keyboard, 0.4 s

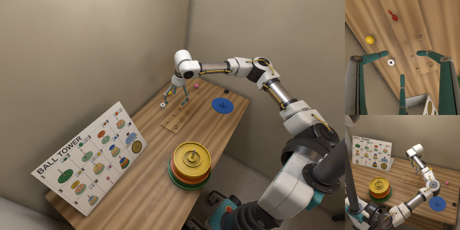R 51 748 763, -8 99 9, 1 9 -100, 94, tips 0 -53 200, 46 27 199, -46 27 200. Base. Camera 862, 4 76 65, 100 -5 0

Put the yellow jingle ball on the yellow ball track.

> a18 f16 w86 i1 j1 x1
